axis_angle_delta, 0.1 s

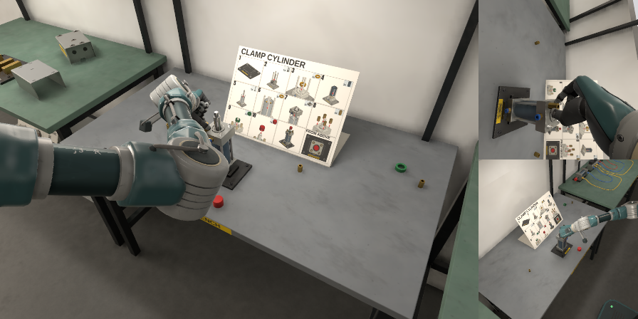R 662 -64 194, 40 -32 -86, 63 78 0, 1, tips 14 35 124, 16 58 125, 6 44 67, -10 40 58, -21 39 53. Base. Camera 56 -583 771, 61 42 -67, 52 -85 -6

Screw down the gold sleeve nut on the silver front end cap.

position: 0.1 0.0 0.1; rotation: -0.01 -0.01 -1.00 26.1; gripper: 0.0; thumb: 0.2 1.0 -0.3; index: 0.1 -1.0 -0.3; middle: 0.0 0.0 -0.2; ring: 0.0 0.0 -0.1; little: 0.0 0.0 -0.1
base: 0.0 0.0 0.0
